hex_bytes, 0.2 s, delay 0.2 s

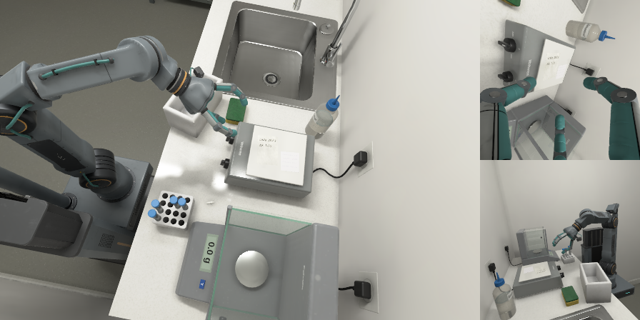R 22 574 364, 77 62 -15, 56 -77 -31, 84, tips 0 -50 147, 43 25 147, -44 25 147. Camera 809, 7 92 39, 100 -8 0

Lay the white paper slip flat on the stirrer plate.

done
